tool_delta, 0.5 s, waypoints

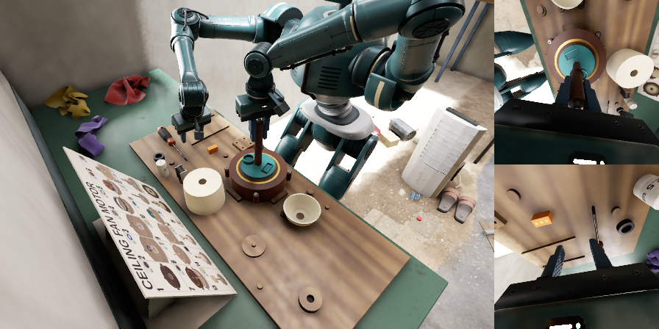R -193 578 714, -20 93 31, -84 0 -55, 48. L 26 468 577, -1 100 1, -94 -1 -33, 21. Base. Camera 1485, -1 71 71, 100 1 0

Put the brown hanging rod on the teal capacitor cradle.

R500499499500500500500 L498499498500500499491 B500500500
